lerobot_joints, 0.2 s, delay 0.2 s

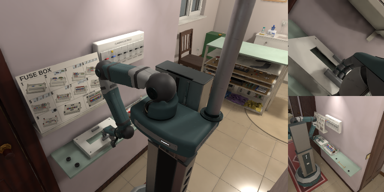R joints 90 91 119 -84 0, 76 -366 43, 0 -29 -96, 1 -96 29, 54, tips 15 12 125, 21 81 126, 4 81 125. Torso joints 888. Base. Camera 553 341 936, -63 -54 -56, -67 75 3
{"j1.pos": 89.9, "j2.pos": 90.6, "j3.pos": 118.8, "j4.pos": -83.5, "j5.pos": -0.2, "grip.pos": 56, "thumb_x.pos": 14.6, "thumb_y.pos": 12.1, "thumb_z.pos": 124.7, "index_x.pos": 21.3, "index_y.pos": 81.2, "index_z.pos": 125.7, "middle_x.pos": 3.6, "middle_y.pos": 81.3, "middle_z.pos": 125.3, "t1.pos": 887.8, "forward.pos": 0.0, "left.pos": 0.0, "turn_left.pos": 0.0}

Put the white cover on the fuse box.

{"j1.pos": 90.0, "j2.pos": 90.7, "j3.pos": 118.7, "j4.pos": -83.6, "j5.pos": -0.3, "grip.pos": 44, "thumb_x.pos": 15.6, "thumb_y.pos": 19.1, "thumb_z.pos": 124.8, "index_x.pos": 21.3, "index_y.pos": 76.2, "index_z.pos": 125.7, "middle_x.pos": 3.6, "middle_y.pos": 76.3, "middle_z.pos": 125.2, "t1.pos": 887.7, "forward.pos": 0.1, "left.pos": 0.0, "turn_left.pos": 0.0}
